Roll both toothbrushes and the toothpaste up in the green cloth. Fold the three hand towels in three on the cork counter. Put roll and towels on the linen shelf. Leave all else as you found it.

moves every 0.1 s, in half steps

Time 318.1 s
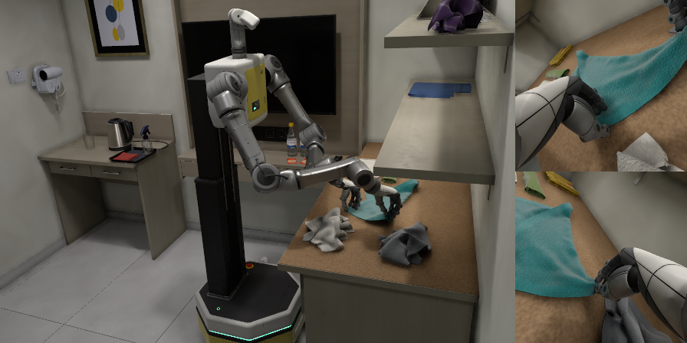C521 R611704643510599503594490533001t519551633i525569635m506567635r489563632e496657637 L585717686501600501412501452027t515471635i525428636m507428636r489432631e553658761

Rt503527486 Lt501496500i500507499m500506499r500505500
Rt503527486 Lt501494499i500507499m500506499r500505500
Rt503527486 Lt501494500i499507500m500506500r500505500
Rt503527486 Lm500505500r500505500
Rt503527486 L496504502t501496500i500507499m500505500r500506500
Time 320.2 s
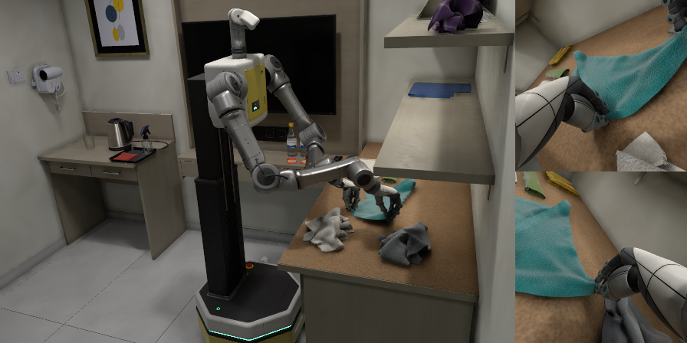C521 R611704643510599503594490533001t519551633i525569635m506567635r489563632e496657637 L584717686501600500412501452002t517456635i525439635m506436636r489444632e553658761

Rt503527486 Lt501488496
Rt503527486 Lt501488496
Rt503527486 Lt501488496
Rt503527486 Lt501488496
Rt503527486 Lt501488496
Rt503527486 Lt501488496
Rt503527486 Lt501488496
Rt503527486 Lt501488496
Rt503527486 Lt501488496
Rt503527486 Lt501488496
Rt503527486 Lt501488496
Rt503527486 Lt501488496
Rt503527486 Lt501488496
Rt503527486 Lt501488496
Rt503527486 Lt501488496
Rt503527486 Lt501488496
Rt503527486 Lt501488496
Rt503527486 Lt501488496
Rt503527486 Lt501488496
Rt503527486 Lt501488496
Rt503527486 Lt501488496
Rt503527486 Lt501486495i498508497
Rt503527486 Lt503477491i497513495m500508497
Rt503527486 L498500504t504467484i496518492m500511495
Rt503527486 L498496504t504467483i497519492
Rt503527486 L498490504t504468484
Rt503527486 L498484506t504468484
Rt503527486 L498480506498500500500t504469484
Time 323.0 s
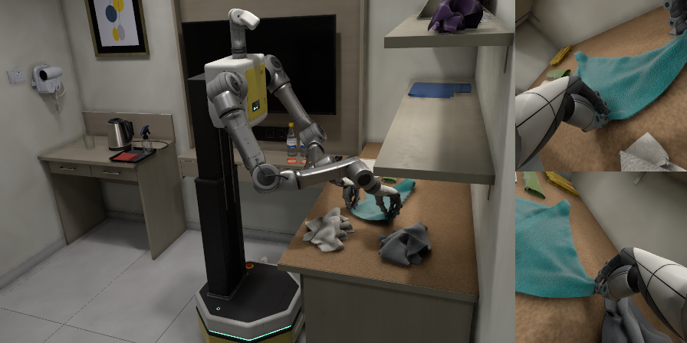C521 R611704643510599503594490533001t519551633i525569635m506567635r489563632e496657637 L584715687500600500412500452000t518454634i528441635m507436636r489444632e554658762

Rt503527486 L498480504t504469484
Rt503527486 L498478504t504468484
Rt503527486 L500474506500502500500t504468484
Rt503527486 L501470510502504500500t504468484
Rt503527486 L503466514502508498500t504469484
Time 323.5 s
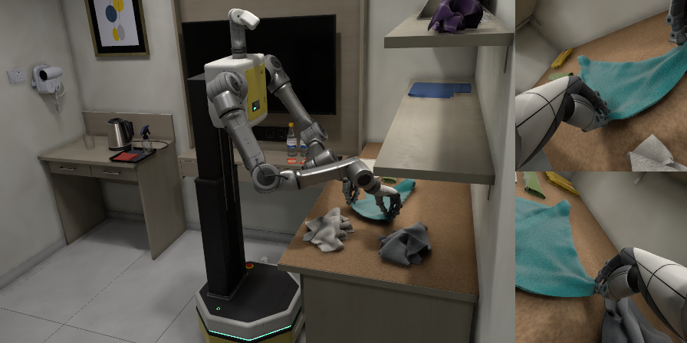C521 R611704643510599503594490533001t519551633i525569635m506567635r489563632e496657637 L584708688500600500411500454000t518454634i528441635m507435636r489444632e555658764

Rt503527486 L505462518502512496500t504469484
Rt503527486 L505460518502516496500t504468484e530490524
Rt503527486 L505462520502516496500t504468484e530488522
Rt503527486 L503470516502512496500t504469484e523490518
Rt503527485 L503478512502508498500t504469484
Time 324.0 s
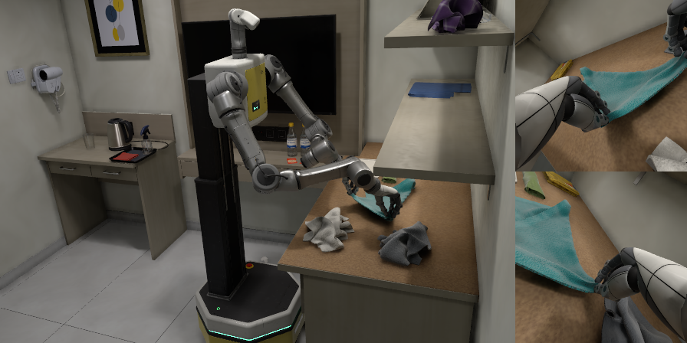C521 R611704643510599503594490533001t519551633i525569635m506567635r489563632e496657637 L586700692504600501406504465000t518454634i528441635m507435636r489444632e561656770

Rt503527485 L501488508502504498500t504469484
Rt503527486 Lt504469484
Rt503527486 L498498502t504469484
Rt503527486 Lt504469484
Rt503527486 Lt504469484
R498494504t503527486 L498498506500502500500t504469484
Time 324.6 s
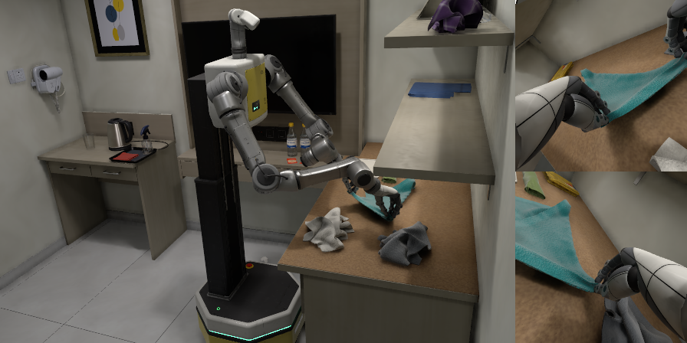C521 R611704643510599503594490533001t519551633i525569635m506567636r489563632e496657637 L586699692505600502406505466000t518454634i528441635m507435636r489444632e562656770

R494492506t503527486 L501496510t504469484
R491486511500502500500t503527486 L503492518500504500500t504469484
R487482517500504500500t503527485 L504488524500506498500t504469484
R484476521500504500500t503527485 L506486532500508498500t504469484
R480472526500504500500t503527486 L507484536500510498500t504469484
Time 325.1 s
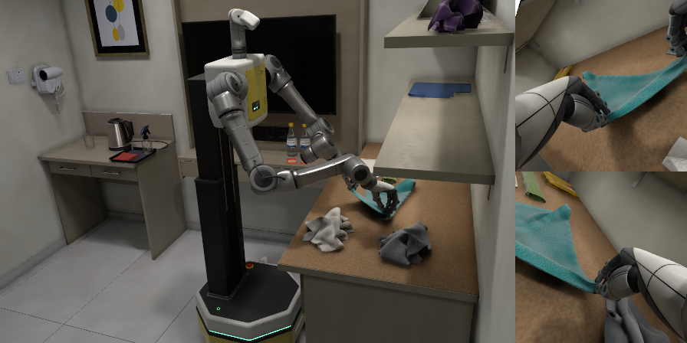C521 R609701646510599503595490531001t519551633i525569635m506567635r489563632e493659638 L587697696506600501405506471000t518454634i528441635m507435636r489444632e564656776

R478468528500506500500t503527486 L509482539502512498500t504469484
R478466530500508500500t503527486 L509480541502512498500t504469484
R478464530500508500500t503527486 L509478543502514496500t504469484e526486550
R478464530500506500500t503528485 L509478541500514496500t504469484e526482550
R478466528500506500500t503528485 L511478539500514496500t504469484
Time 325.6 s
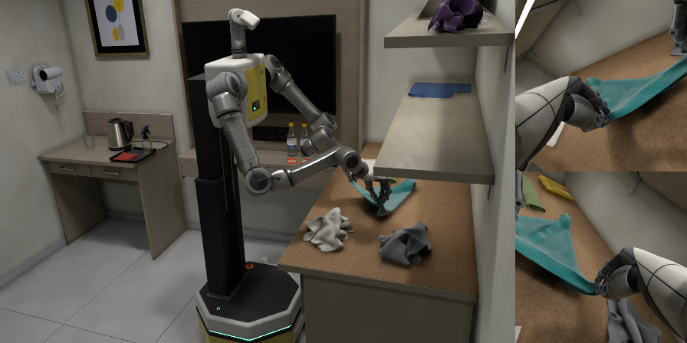C521 R603691653511599502596489524001t519551633i525569635m506567636r489563632e489662641 L590691707509600501402509483000t518454634i528441635m507435636r489444632e569653788

R482464525500508500500t503528485 L511476535500514498500t504469484
R484464525500510500500t503527485 L511474533502514498500t504469484
R484464523500510500500t503528485 L512472529502514496500t504469484
R484464523500510498500t503528485 L514468527500518496500t504469484
R486462523500512498500t503528485 L516464527500520496500t504469484
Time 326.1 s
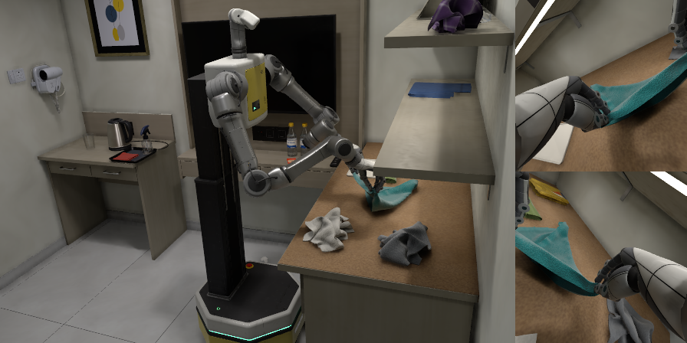C521 R599682659512599501598488516001t519551633i525569635m506567636r489563632e487665644 L594684715512599500401512497000t518454634i528441635m507435636r489444632e574649799

R486460525500514496500t503528485 L518460527500520496500t504469484e530464546
R486460525502514496500t503528485 L520458527500520494500t504469484e532460546
R486458525502514494500t503528485 L522456524500522494500t504469484
R486458523500516494500t503527485 L522456522500522494500t504469484
R486456523500514494500t503527485 L520454521500522494500t504469484i494516493
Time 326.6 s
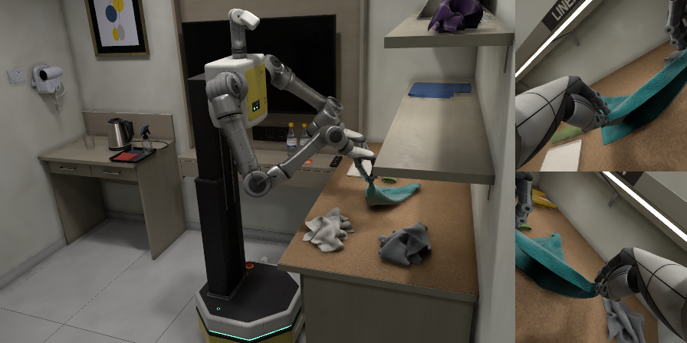C521 R596672665517599500599483502001t519551633i525569635m506568636r489563632e487668650 L600674721517599497403517516000t518454634i528441635m507436636r489444632e581640812

R488456523500514494500t503527485 L520454523500520496500t504469484
R490454523500512494500t503527485 L518454523498518496500t504469484e518454547
R492454523500512494500t503527485 L518452521498516494500t504469484
R492454523500510496500t503527485 L516452521498516494500t504469484i495517492
R492454525500508496500t503527485 L514454521500514496500t504469484
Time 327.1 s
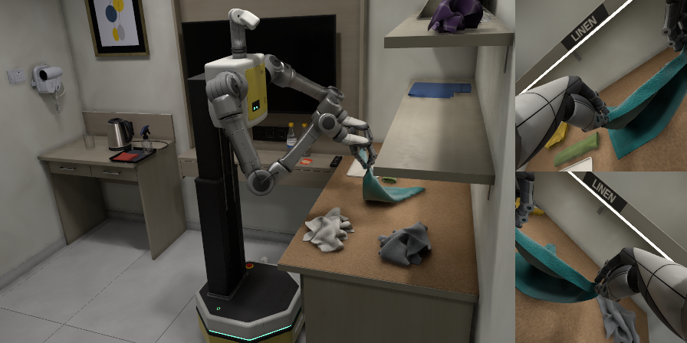C521 R594661671522598498597478492001t519551633i525569635m506568636r489563632e490669657 L605662726520598493407521531000t518453634i525440635m507436635r489444632e585629823

R492452525500506496500t503527485e528490500 L514452521500514496500t504469484
R494452525500506496500t503527485e531482484 L514450521498514496500t504469484i497518492
R494450523500508498500t503527486e535480485 L514450521498512498500t504469485
R494450525500508498500t503527486e538484501 L514450521498512498500t504470485
R496448524500506496500t503527486e540480497 L511448519498512496500t504470485
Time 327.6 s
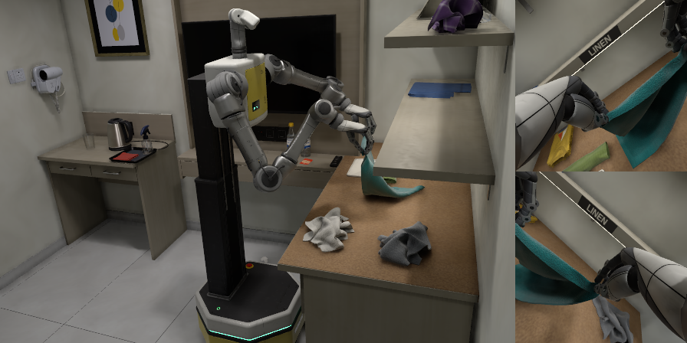C521 R593650677524597497596476487001t519551633i525569635m506568636r489563632e497666656 L609651730521597489412524540000t518453634i524440635m507436635r489444632e586618834

R496448524500504496500t503527486e541474483 L509450519500512496500t504470485
R496448520500504496500t503527486e543472485 L509448517500510496500t504470485
R495450518500504496500t503527486 L509448515498508496500t504470485
R497450516500504496500t503527486 L507448514498506496500t504470485
R497450516498504496500t503527486e540474497 L505450514498506496500t504470485e498458524
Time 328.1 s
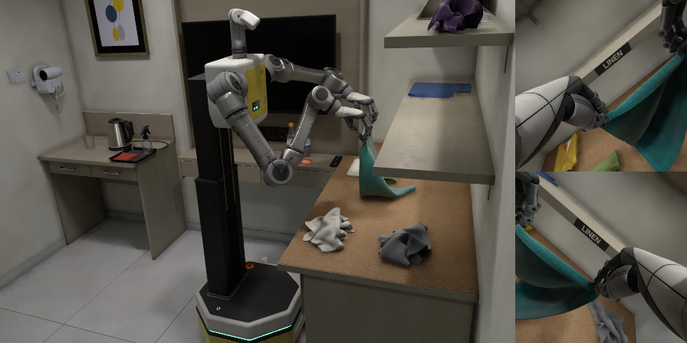C521 R593636683528596495594472483001t519551633i525569635m506568636r489563632e507660655 L612637735524596486416528547000t518453634i524440635m507436635r489444632e586607842

R497450514498504496500t503527486e540464477 L505450512498504494500t504470485e498458522
R497448510500502494500t503527486e539464479 L505448510496504494500t504470485
R497446510499502492500t503527486e536474495 L503446508495502492500t504470485
R499442510499502490500t503527486e536476505 L501442508495502490500t504470485
R497446510497502490500t503527486 L496444498495504488500t504470485e489570489
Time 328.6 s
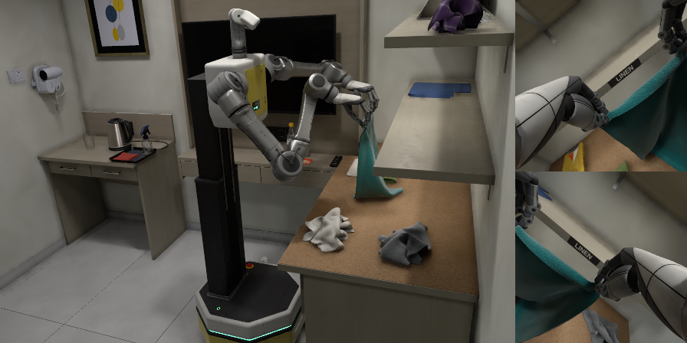C521 R594622686534594493592465481001t519552633i525569635m506568636r489563632e517653653 L614623738530594482420535549000t518453634i524440635m507436635r489444632e586598847

R497454508497502490500t503526485 L500450500495504490500t504470485e470680446
R496462506497502490500t503526485 L503462508496500494500t504470485e452736397
R498458504499502490500t503526485 L505462514495498492500t504470485e441718356
R496454504499502490500t503526486e525474492 L501460512495498490500t504470485e441678324
R496454504499502490500t503526486e525470486 L499460510495500490500t504470485e449622325
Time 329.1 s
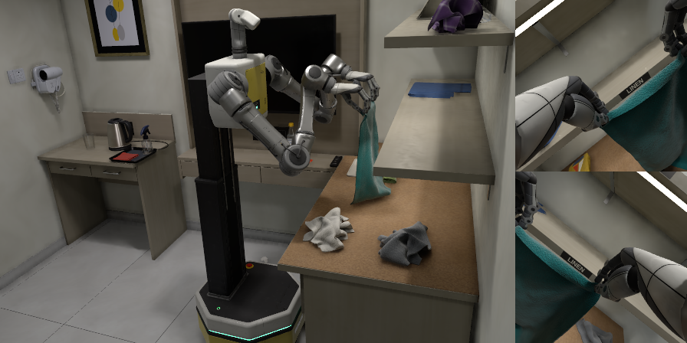C521 R594612688541591491589458481001t519552633i525569635m506568636r489563632e524647653 L615613739535591476423542548000t518453634i524440635m507436635r489444632e575644821

R496458504497500490500t503526486 L496464506497500492500t504470485e462574346
R496468504497500492500t503526486 L496472504500498494500t504470485e476538388
R496478504t503526486 L498480504500498494500t504470485e484518423
R496488504500500498500t503526486 L498488502t504470485e493508460
R498494502500500498500t503526486 Lt504470485e497504484
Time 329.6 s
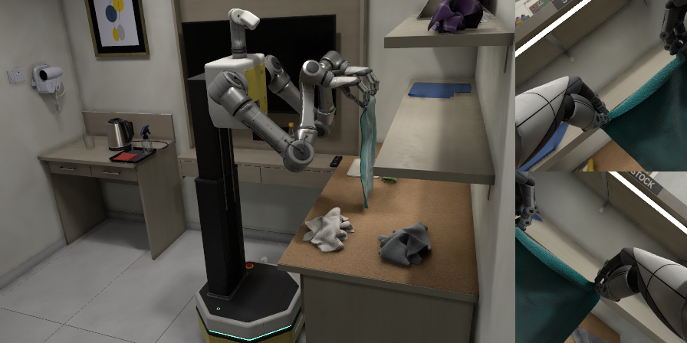C521 R594605689546588490586453481001t519552633i525569635m506568636r489563632e528643653 L616607741539588475425547547000t518453634i524440635m507436635r489444632e569655795

R498498500t503526486 Lt504470485
Rt503526486 Lt504470485
Rt503526486 Lt504470485
Rt503526486 Lt504470485
Rt503526486 Lt504470485
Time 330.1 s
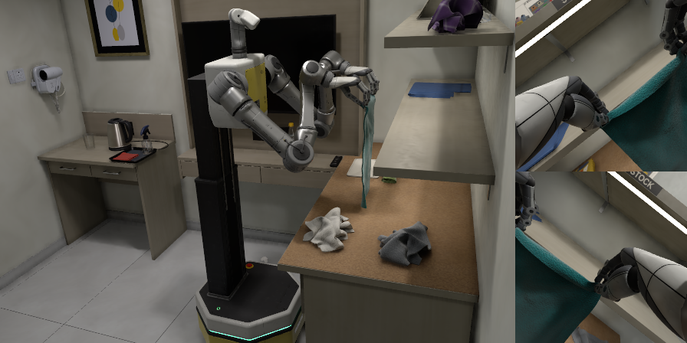C521 R594605689546588489586453481001t519552633i525569635m506568636r489563632e527643652 L616607740539588475425547547000t518453634i524440635m507436635r489444632e569655794

Rt503526486 Lt504470485
Rt503526486 Lt504470485
Rt503526486 Lt504470485
Rt503526486 Lt504470485
Rt503526486 Lt504470485
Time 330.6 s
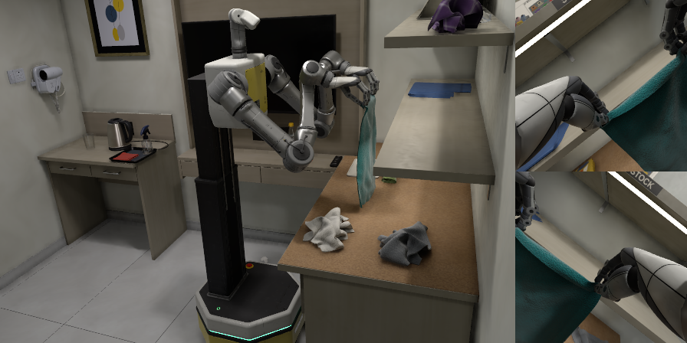C521 R594605689546588489586453481001t519552633i525569635m506568636r489563632e527643652 L616607740539588475425547547000t518453634i524440635m507436635r489444632e569655794

Rt503526486 Lt504470485
Rt503526486 L494498498t504470485e497504486
Rt503526486 Lt504470485
Rt503526486 Lt504470485
Rt503526486 L498496498t504470485
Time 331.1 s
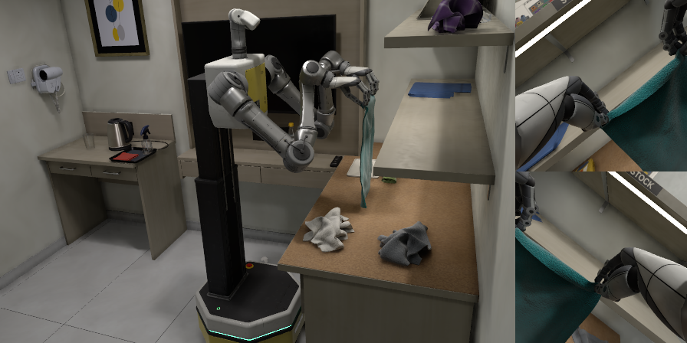C521 R594605689546588489586453481001t519552633i525569635m506568636r489563632e528643653 L615607740539588475425547547000t518453634i524440635m507436635r489444632e568655793

Rt503526486 Lt504470485
Rt503526486 Lt504470485
Rt503526486 Lt504470485
Rt503526486 L496498500t504470485
Rt503526486 Lt504470485
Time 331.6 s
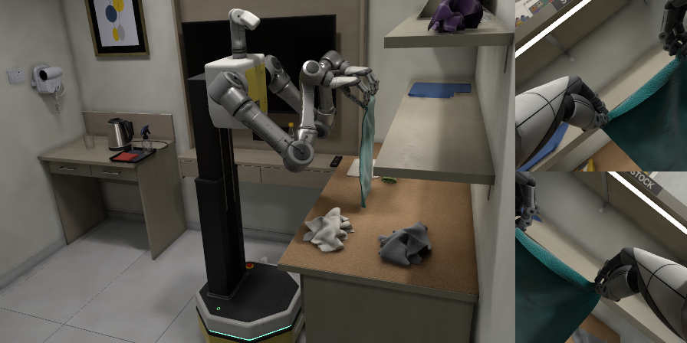C521 R594605689546588489586453481001t519552633i525569635m506568636r489563632e528643653 L615607740539588475425547547000t518453634i524440635m507436635r489444632e568655793

Rt503526486 Lt504470485
Rt503526486 Lt504470485
Rt503526486 Lt504470485
Rt503526486 Lt504470485
Rt503526486 Lt504470485
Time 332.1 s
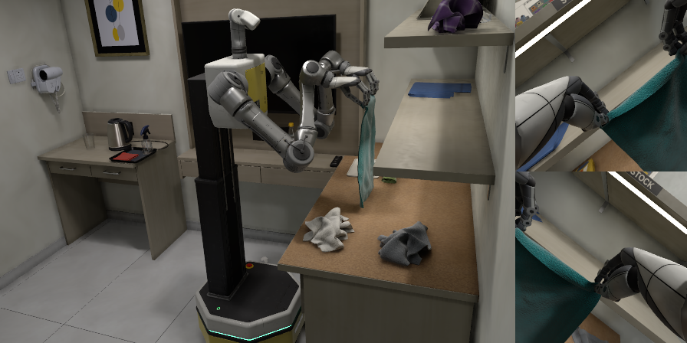C521 R594605689546588489586453481001t519552633i525569635m506568636r489563632e528643653 L615607740539588475425547547000t518453634i524440635m507436635r489444632e568655793

Rt503526486 Lt504470485
Rt503526486 Lt504470485
Rt503526486 Lt504470485
Rt503526486 Lt504470485
Rt503526486 Lt504470485
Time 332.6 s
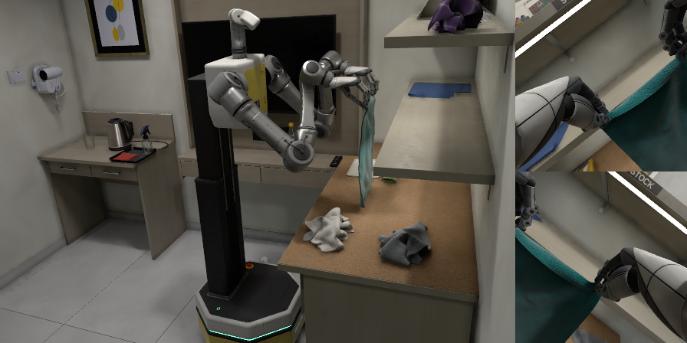C521 R594605689546588489586453481001t519552633i525569635m506568636r489563632e528643653 L615607740539588475425547547000t518453634i524440635m507436635r489444632e568655793

Rt503526486 Lt504470485
Rt503526486 Lt504470485
Rt503526486 Lt504470485
Rt503526486 Lt504470485
R498504498t503526486 L500504498t504470485
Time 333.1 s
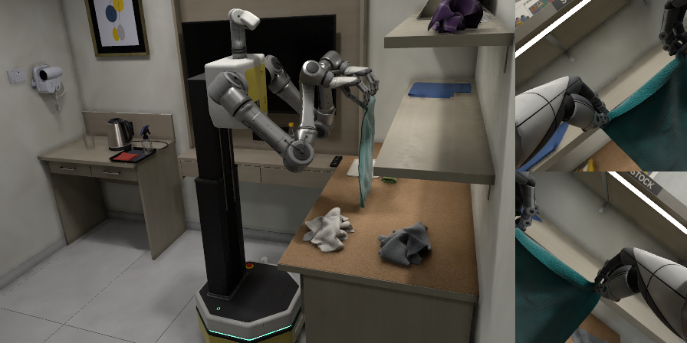C521 R594605689546588489586453481001t519552633i525569635m506568636r489563632e528643653 L615607740539588475425547547000t518453634i524440635m507436635r489444632e568655793

R500512498t503526486 L502512498t504470485
R504524496500500498500t503526486 L504522498498500498500t504470485
R508530495t503526486 L506530496t504470485
R510538493500500496500t503526486 L510538495498500496500t504470485
R510542493t503526486 L510544493t504470485
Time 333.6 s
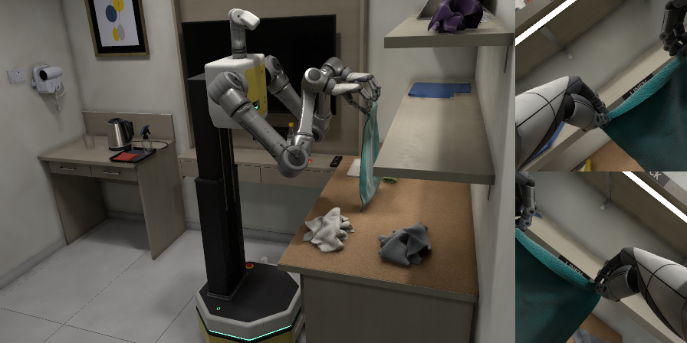C521 R597613687548587489585451481001t519552633i525569635m506568636r489563632e522648651 L618614739541588474426548546000t518453634i524440635m507436635r489444632e562660795

R510546493500500496500t503526486 L510546493498500496500t504470485
R510544493t503526486 L510544493t504470485
R510542495500500496500t503526486 L510542495498500496500t504470485
R508542495500500496500t503526486e465518487 L508542495t504470485
R508544495500500496500t503526486 L506544498498500496500t504470485
